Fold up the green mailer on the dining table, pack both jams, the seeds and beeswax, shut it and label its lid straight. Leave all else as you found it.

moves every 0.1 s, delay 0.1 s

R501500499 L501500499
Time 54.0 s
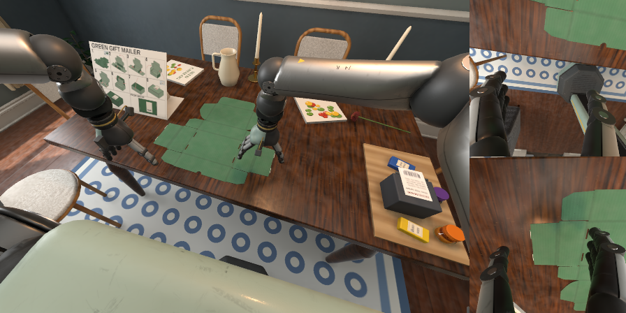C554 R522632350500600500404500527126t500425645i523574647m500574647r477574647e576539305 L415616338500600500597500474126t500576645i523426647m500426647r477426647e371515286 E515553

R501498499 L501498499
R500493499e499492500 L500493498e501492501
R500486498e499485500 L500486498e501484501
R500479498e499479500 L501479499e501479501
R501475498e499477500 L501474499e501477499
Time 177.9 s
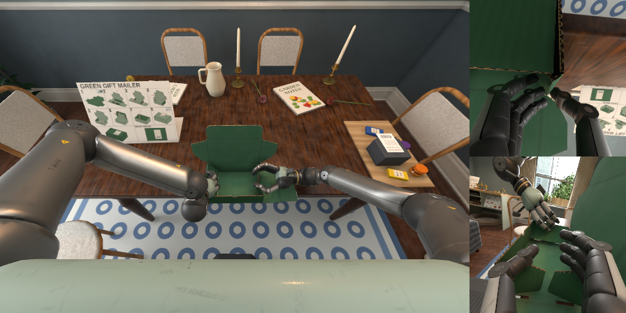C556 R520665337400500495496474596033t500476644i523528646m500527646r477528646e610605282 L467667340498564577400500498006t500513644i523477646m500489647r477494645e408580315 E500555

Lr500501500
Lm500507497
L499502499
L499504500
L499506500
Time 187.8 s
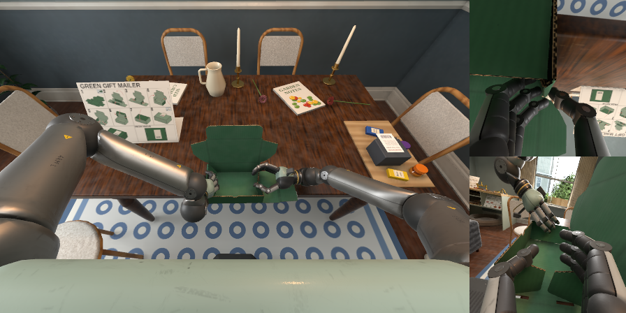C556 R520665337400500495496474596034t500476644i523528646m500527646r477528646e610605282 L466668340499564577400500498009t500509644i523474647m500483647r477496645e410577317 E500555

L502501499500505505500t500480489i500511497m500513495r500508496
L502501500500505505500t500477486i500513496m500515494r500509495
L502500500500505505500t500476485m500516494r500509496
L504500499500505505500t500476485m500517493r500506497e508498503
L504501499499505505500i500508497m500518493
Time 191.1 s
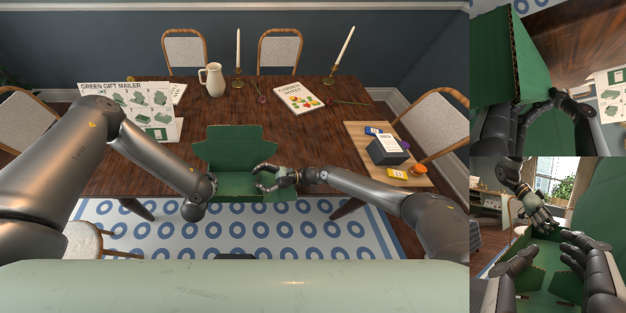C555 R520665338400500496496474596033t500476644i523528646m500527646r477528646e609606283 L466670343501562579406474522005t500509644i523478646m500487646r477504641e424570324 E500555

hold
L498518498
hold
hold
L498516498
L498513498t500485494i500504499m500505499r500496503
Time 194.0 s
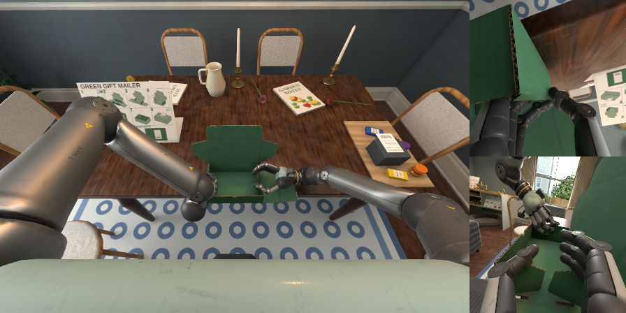C556 R520665337400500495496474596034t500476644i523528646m500527646r477528646e610606282 L466669341500564577406474522007t500510645i523475646m500484647r477503642e422571322 E500555

hold
L500501500500500500500
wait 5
L500501499
hold
Lt500498499i500501500m500502499r500496502
L500503499t500499500m500501500r500499501
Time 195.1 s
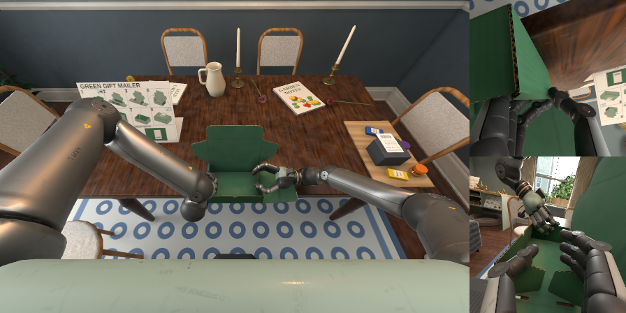C556 R520665337400500495496474597034t500476644i523528646m500527646r477528646e610606282 L466669341500564577406474522007t500509645i523475647m500484647r477502643e422571322 E500555

L501505498499501501500t500501500i500499500m500499500r500499500
L500505498498501501500
Lt500501500i500499500r500497501
Li500499500m500498500r500496502
L499503498t500502499i500497500m500497500r500493502
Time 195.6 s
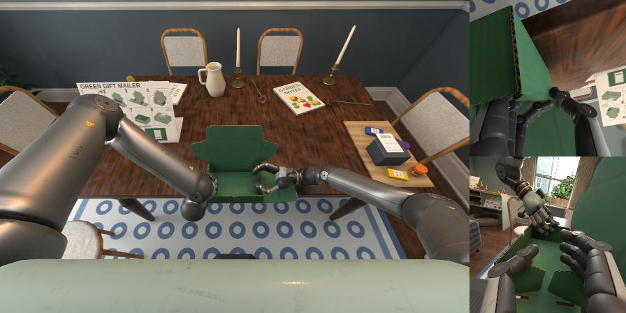C556 R520665337400500495496474596034t500476644i523528646m500527646r477528646e610606282 L466669341500564576406474523011t500512645i523473647m500483647r477504641e424569323 E500555

Lt500507500i500494500m500495500r500485504
Lt500510499i500494500m500497500r500476505
Lt500508500m500499500r500471507
Lt500504500m500502500r500469507
Lr500485503
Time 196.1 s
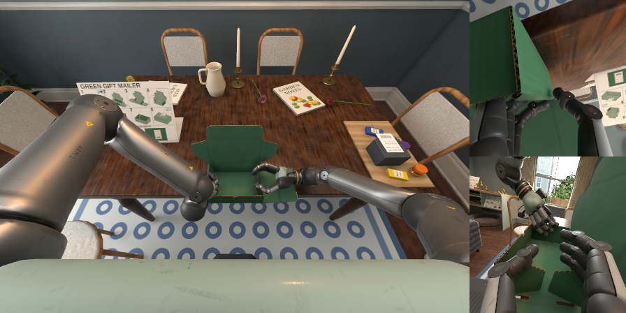C556 R520665337400500496496474596034t500476644i523528646m500527646r477528646e610606282 L467670341500565576406474523022t500519645i523466647m500479647r477490644e423570323 E500555

Lr500501500
L500501499
Li500501499m500502499r500507499
L500500500i500502499r500504500
Lm500502499r500502500
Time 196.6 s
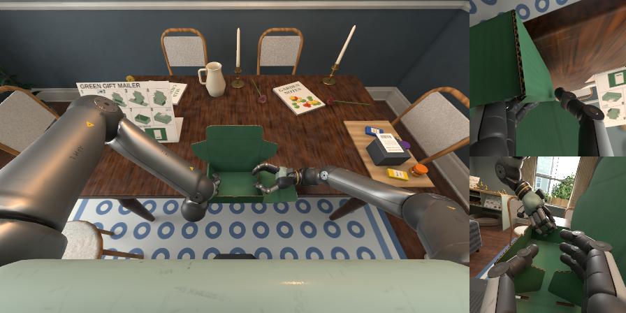C556 R520665337400500495496474597034t500476644i523528646m500527646r477528646e610606282 L467670341500565576406474523022t500521645i523466647m500480647r477480647e423570323 E500555

Li500503500
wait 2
Li500504500
Lt500499500i500501500m500502500r500501500
L499500499500496496500t500497499i500502500
L499499499500492491500
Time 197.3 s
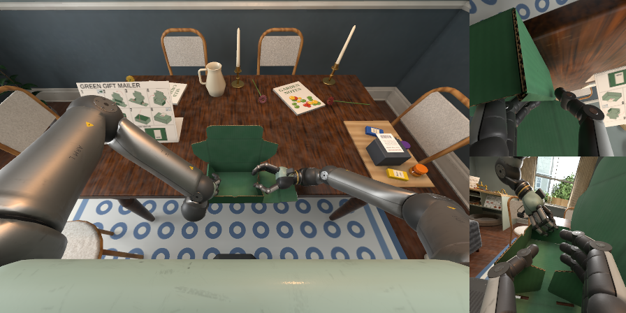C556 R520665337400500495496474596034t500476644i523528646m500527646r477528646e610606282 L467670341500565576406474523021t500520645i523466647m500481646r477482646e423570323 E500555

L498499500500491489500t500497499r500501500
L498499500500491488500r500501500
L499499499500490488500
L499499499500490489500i500502500r500501500
L499499499500493492500t500499500
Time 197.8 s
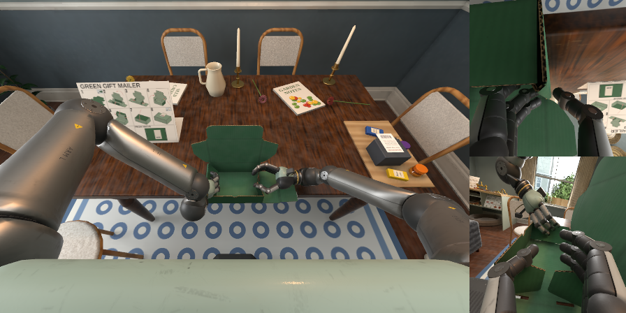C556 R520665337400500495496474596034t500476644i523528646m500527646r477528646e610606282 L466669341500565576400493506018t500518644i523467647m500481647r477483646e416572321 E500555

L499500500m500503499
Lt500499500r500501500
Lt500499500
Li500502500
hold
